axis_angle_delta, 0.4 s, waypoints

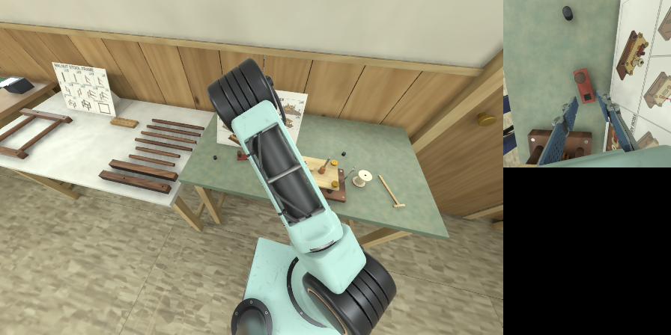R 509 314 50, -1 -1 -100, 94 35 -1, 45. Base. Camera -11 155 691, 55 16 -82, 27 -96 0

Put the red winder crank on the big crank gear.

position: 0.0 0.0 -2.3; rotation: 0.53 -0.67 -0.52 0.7
base: 0.0 0.0 0.0
